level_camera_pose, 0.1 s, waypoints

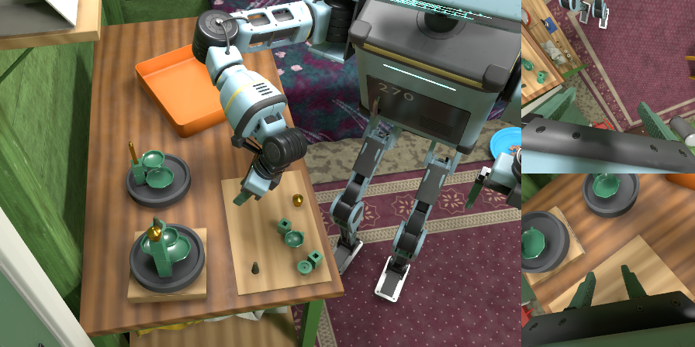R -43 962 734, -44 89 13, 28 0 96, 46. L 438 755 522, 0 100 0, 85 0 -52, 110. Base. Camera 1880, 0 77 63, 100 0 0
R489740433456589513528500596046 L609689381500600500585500448110 B500500500

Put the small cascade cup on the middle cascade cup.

R503745428458589520543500590046 B500501500
